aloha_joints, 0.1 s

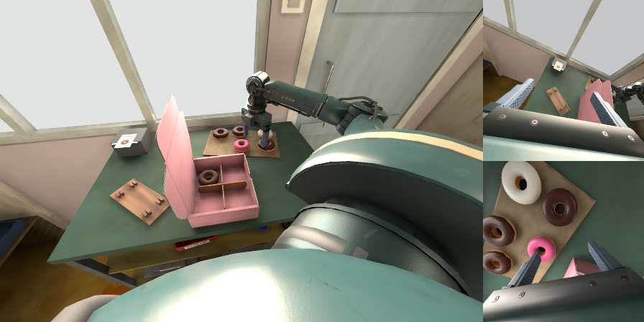R joints 54 72 -49 92 -101 97 106, 440 -463 94, 1 -2 -100, -100 1 -1, 92. L joints 96 48 -44 117 -97 87 47, 453 140 450, 70 -45 -55, -44 -88 16, 110. Torso joints 386. Base. Head -44 44. Camera 89 -57 479, 52 -50 -69, -69 -73 0
[1.682, 0.840, -0.771, 2.042, -1.695, 1.525, 0.816, 1.00, 0.946, 1.264, -0.852, 1.610, -1.762, 1.689, 1.853, 0.83, 0.386, 0.000, 0.000, 0.000, -0.759, 0.765]

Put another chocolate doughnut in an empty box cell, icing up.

[1.682, 0.840, -0.772, 2.041, -1.696, 1.525, 0.815, 1.00, 0.928, 1.302, -0.847, 1.485, -1.748, 1.665, 1.718, 0.83, 0.386, 0.000, 0.000, 0.000, -0.759, 0.765]
